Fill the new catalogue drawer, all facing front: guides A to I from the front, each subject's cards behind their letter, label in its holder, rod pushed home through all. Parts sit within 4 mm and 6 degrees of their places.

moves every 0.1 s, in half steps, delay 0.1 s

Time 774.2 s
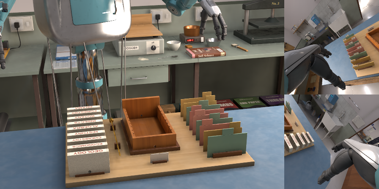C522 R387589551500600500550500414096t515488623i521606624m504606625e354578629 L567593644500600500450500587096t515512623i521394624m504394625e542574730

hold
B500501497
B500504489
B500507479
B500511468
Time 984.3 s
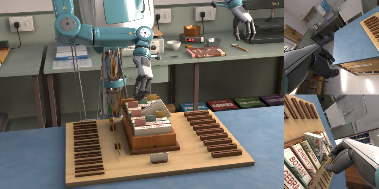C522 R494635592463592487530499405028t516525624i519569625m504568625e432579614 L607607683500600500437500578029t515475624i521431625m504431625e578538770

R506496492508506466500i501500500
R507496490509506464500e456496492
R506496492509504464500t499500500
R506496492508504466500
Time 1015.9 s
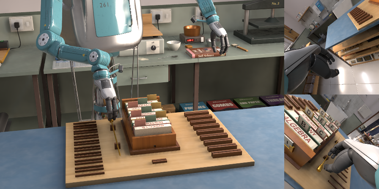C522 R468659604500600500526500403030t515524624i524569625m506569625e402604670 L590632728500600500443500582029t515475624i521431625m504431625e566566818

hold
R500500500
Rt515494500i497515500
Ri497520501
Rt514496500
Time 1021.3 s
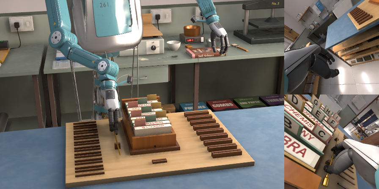C522 R471667596500600500508500400049t515521624i521600626m505570625e415601669 L590632728500600500443500582029t515475624i521431625m504431625e566566818

R502478501
R500486500
R500494500
hold
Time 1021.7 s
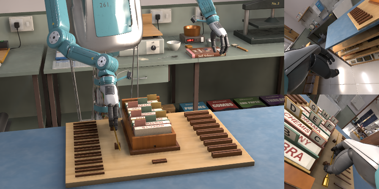C522 R471663597500600500508500400049t514521624i521599626m505570625e414601668 L590632728500600500443500582029t515475624i521431625m504431625e566566818

hold
R495498526
R490498557
R484500583
R482498596
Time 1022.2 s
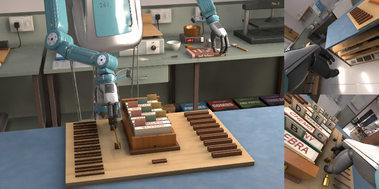C522 R470662602500600500508500400049t514521624i521599626m505570625e410604671 L590632728500600500443500582029t515475624i521431625m504431625e566566818

R481498603
R483498604e450526548
R486500604500502500500e460522548
R492500606500504500500e472522551
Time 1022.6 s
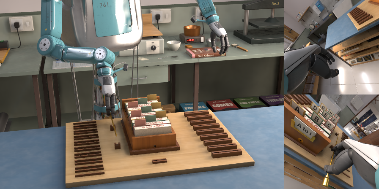C522 R466662623501600500508499400049t514521624i521599626m505570625e398611682 L590632728500600500443500582029t515475624i521431625m504431625e566566818

R506500606502508501500e494522555
R517500605502514501500e516522556
R527502602502518501500e530522557
R533504601499520502500e539520558
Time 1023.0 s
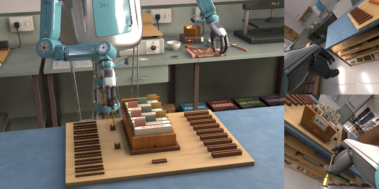C522 R467662646501600500501500400049t514521624i521599626m505570625e396616693 L590632728500600500443500582029t515475624i521431625m504431625e566566818

R535502600499520502500
R534502602502518501500
R534504599502516501500
R533506594500512500500
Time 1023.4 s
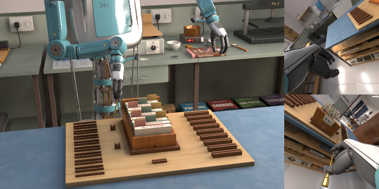C522 R474662667500600499487499401049t514521624i521599626m505570625e405619706 L590632728500600500443500582029t515475624i521431625m504431625e566566818

R529510569500494500500
R522514538500476500500
R517516517500468500500e485500484
R516514509502468501500
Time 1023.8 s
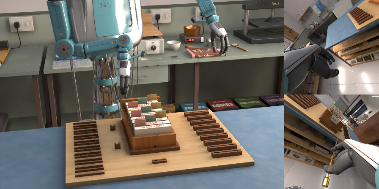C522 R480664682500600499490499400049t514521624i521599626m505570625e409620714 L590632728500600500443500582029t515475624i521431625m504431625e566566818

R515512496502478501500
R515510486501488498500
R509506487
hold
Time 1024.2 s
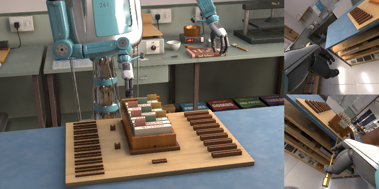C522 R483667682500600500507500400049t514521624i521599626m505570625e408620710 L590632728500600500443500582029t515475624i521431625m504431625e566566818

hold
hold
R512500501
R523502502
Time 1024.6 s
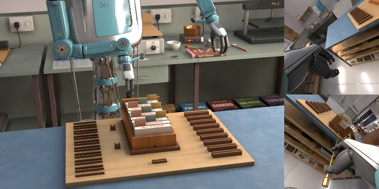C522 R483667681500600500507500400049t514521624i521599626m505570625e408620710 L590632728500600500443500582029t515475624i521431625m504431625e566566818

R522500501
R511500498
R505500494
R502500491
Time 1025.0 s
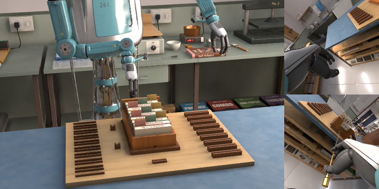C522 R487668681500600500507500400049t514521624i521599626m505570625e411619710 L590632728500600500443500582029t515475624i521431625m504431625e566566818

R502500491
R502500491
R502498491
R500498490
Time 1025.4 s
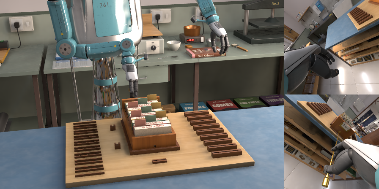C522 R488668679500600500507500400049t514521624i521599626m505570625e412619709 L590632728500600500443500582029t515475624i521431625m504431625e566566818

R500500493
hold
hold
hold
R505498484
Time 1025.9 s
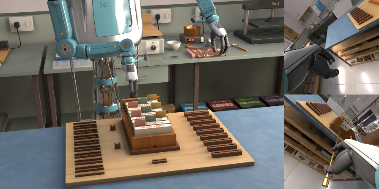C522 R488668678500600500507500400049t514521624i521600626m505570625e412619709 L590632728500600500443500582029t515475624i521431625m504431625e566566818

R509498464
R511500444
R511500434
R511500434e515490459
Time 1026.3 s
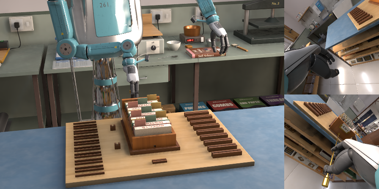C522 R489668673500600500507500400049t514521624i521600626m505570625e414618705 L590632728500600500443500582029t515475624i521431625m504431625e566566818

R510500435
R510500428
R514498421
R512498429
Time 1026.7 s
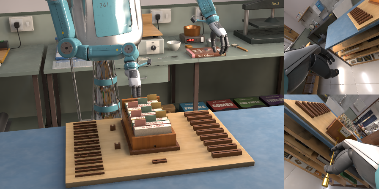C522 R492668657500600500507500400049t514521624i521600626m505570625e417616697 L590632728500600500443500582029t515475624i521431625m504431625e566566818

R509498447
R506500472
hold
hold
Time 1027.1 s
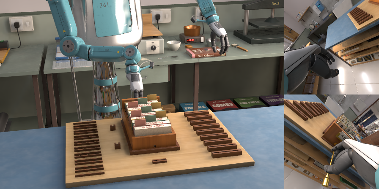C522 R494668645500600500507500400049t514521624i521600626m505570625e421613691 L590632728500600500443500582029t515475624i521431625m504431625e566566818

hold
Rt508500500i501507498m499502500
Rt514499500i501509497m497504500
Rt514499500m497505500
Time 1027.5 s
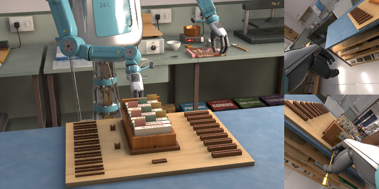C522 R494668645500600500507500400051t518521624i522602625m504571625e421613691 L590632728500600500443500582029t515475624i521431625m504431625e566566818

Rt513499499i500508496
Ri499507497m500501500
Rt503500500i498506497m502497500
Rt499500500i497504498m504493500
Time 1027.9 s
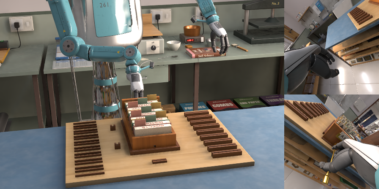C522 R494668645500600500507500400057t533519623i522609623m502575625e421613691 L590632728500600500443500582029t515475624i521431625m504431625e566566818

Ri497500499m504490499
Ri496498500m504490498
Ri496498500m502492498
Ri495501499m500496498
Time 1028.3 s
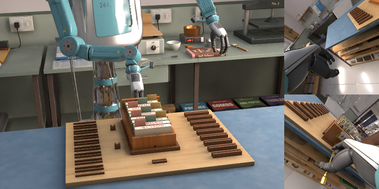C522 R494668645500600500508500400051t532519623i522604625m506567625e421613691 L590632728500600500443500582029t515475624i521431625m504431625e566566818

Ri494506497m498502499
Ri493508496m496508500
Ri493508496m494512500
R498500499i494508496m495513501
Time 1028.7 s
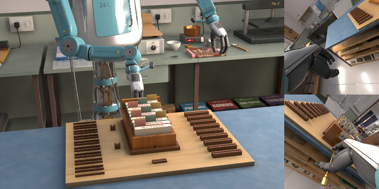C522 R494668645500600500508500400053t532520623i520605624m503570624e421613691 L590632728500600500443500582029t515475624i521431625m504431625e566566818

R494500498500492500500i496508496m498511502
R490500497500482500500i500508496m504503502
R488498496500478500500i504507497m505494500
R489494495500480500500i507505498m504491499
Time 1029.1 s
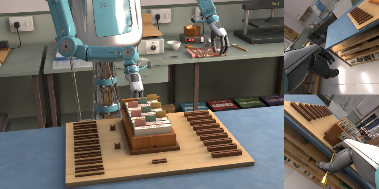C522 R493668645500600500517500401060t532519623i519609623m502581626e419614691 L590632728500600500443500582029t515475624i521431625m504431625e566566818

R495490496500488500500i507502499m502486498
R500486500i504497501
R500478500i498496502m500497500
R500474500m499503501
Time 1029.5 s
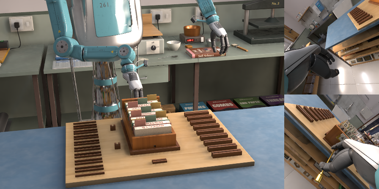C522 R492665645500600500524500403052t532519623i525606624m505567625e415614689 L590632728500600500443500582029t515475624i521431625m504431625e566566818

R500482500i497500500e497496490
R500492500
Rm500501500
hold
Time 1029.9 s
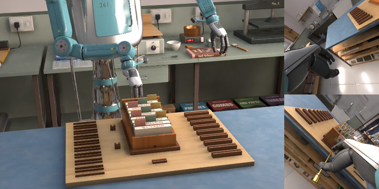C522 R492662645500600500524500403053t532519623i522605624m504571626e414613688 L590632728500600500443500582029t515475624i521431625m504431625e566566818

R500500503
R495498524497500500500
R488494553493502500500
R482498581487504498500
R478506601481506496500
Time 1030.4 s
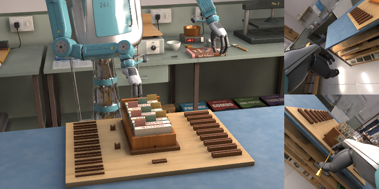C522 R491661650500600498524497403053t532519623i522605625m504571626e412615691 L590632728500600500443500582029t515475624i521431625m504431625e566566818

R478512608479506495500
R479512606479506495500e474514565
R481512590482506497500e482508551
R484510570486504499500
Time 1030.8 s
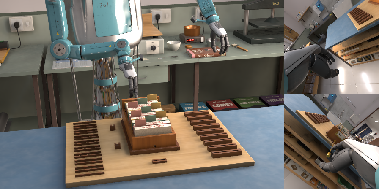C522 R487663668503599485520485403053t532519623i522605625m504571626e406619705 L590632728500600500443500582029t515475624i521431625m504431625e566566818

R490520540493502500500
R497530518
R500530503500500500500
R501524496
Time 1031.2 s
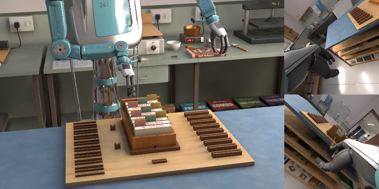C522 R484667681504597476517476404053t532519623i522605625m504571626e404620711 L590632728500600500443500582029t515475624i521431625m504431625e566566818

R502514487
R504504481
R504500471
R506500462
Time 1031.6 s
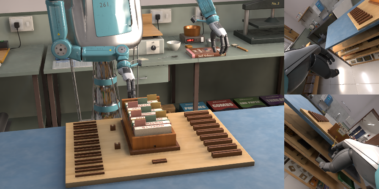C522 R484670679504597476517476404053t532519623i522605625m504571626e405620710 L590632728500600500443500582029t515475624i521431625m504431625e566566818

R509500444
R513500428i499501500
R516498410e518490449
R518498401e523486442
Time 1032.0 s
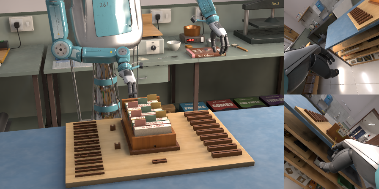C522 R486670669504597476517476404053t532519623i522604625m504571626e407619705 L590632728500600500443500582029t515475624i521431625m504431625e566566818

R516498407
R512498422
R509500444
R506500462
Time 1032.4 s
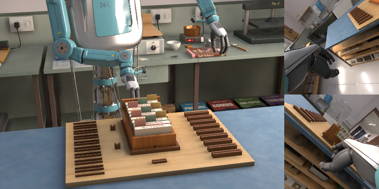C522 R489670650504597477517476404053t532519623i521603625m504571626e412616695 L590632728500600500443500582029t515475624i521431625m504431625e566566818

R504500481
hold
R500500497i501506498
Ri502509497
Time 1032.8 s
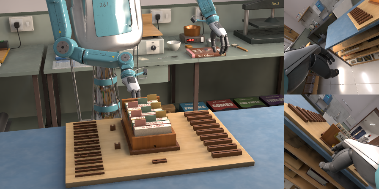C522 R491670643504597476517476404052t532519623i520601626m504571626e413615692 L590632728500600500443500582029t515475624i521431625m504431625e566566818

R499500502t487492501i503494500m502513500
R495496524t485490501i503483499
R492488551t486491501i502481499
R491460560
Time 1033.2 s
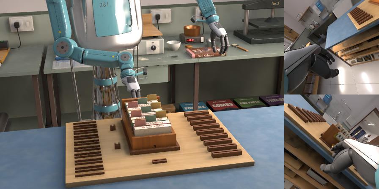C522 R491670644504597476517476404057t526516624i522599626m505578626e412616693 L590632728500600500443500582029t515475624i521431625m504431625e566566818

R491426553i500498500e479506512
R492408541e486502502
R494404535e496502502
R495418526e504500501
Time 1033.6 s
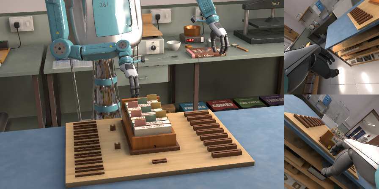C522 R488656656505597476517476404060t516509625i524584625m506584626e408617697 L590632728500600500443500582029t515475624i521431625m504431625e566566818

R497438520
R499464512
hold
hold
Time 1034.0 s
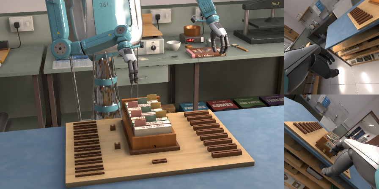C522 R488643660505597476517476404060t516509625i523584625m506584626e409617697 L590632728500600500443500582029t515475624i521431625m504431625e566566818

hold
hold
hold
hold
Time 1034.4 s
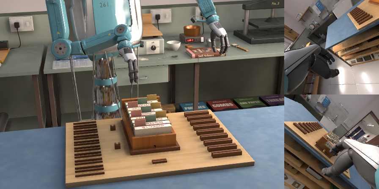C522 R488643660504597476517476404060t516509625i523584625m506584626e409617697 L590632728500600500443500582029t515475624i521431625m504431625e566566818

hold
hold
hold
hold
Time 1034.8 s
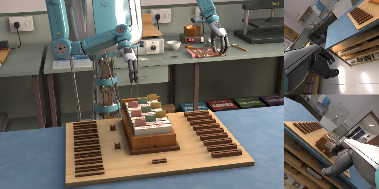C522 R488643660504597476517476404060t516509625i523584625m506584626e409617697 L590632728500600500443500582029t515475624i521431625m504431625e566566818

done
